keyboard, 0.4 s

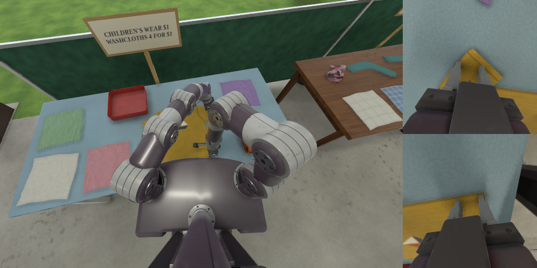R 56 820 259, -1 100 1, 22 1 -97, 40. L 53 818 566, 17 98 4, 21 0 -98, 40. Base. Camera 838, 0 91 42, 100 0 0

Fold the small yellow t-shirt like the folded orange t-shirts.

R> f4 L> d1 f5 s1
